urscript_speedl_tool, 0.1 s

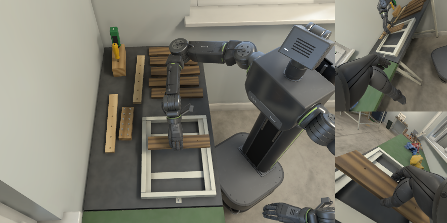R 52 1122 564, 12 99 1, 3 1 -100, 54, tips 12 7 105, 17 73 106, 3 73 105, -11 73 102, -23 72 92. L 401 1037 227, 0 100 0, 88 0 -47, 81, tips 13 10 103, 18 -89 104, 3 -90 105, -11 -90 102, -24 -88 86. Base. Camera 1993, 0 84 54, 100 0 0

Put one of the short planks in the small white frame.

speedl(in_tool([-0.015, 0.241, 0.004, 0.00, 0.00, 0.00]), a=5) # right
rq_move(132) # right
set_thumb([0.000, -0.011, 0.010]) # right
set_index([0.000, 0.010, 0.000]) # right
set_middle([0.000, 0.000, 0.000]) # right
set_ring([0.000, 0.000, 0.000]) # right
set_little([0.000, 0.000, 0.000]) # right
speedl(in_tool([0.000, 0.000, 0.000, 0.00, 0.00, 0.00]), a=5) # left
rq_move(0) # left
set_thumb([0.000, 0.000, 0.000]) # left
set_index([0.000, 0.000, 0.000]) # left
set_middle([0.000, 0.000, 0.000]) # left
set_ring([0.000, 0.000, 0.000]) # left
set_little([0.000, 0.000, 0.000]) # left
set_base([0.000, 0.000, 0.00])
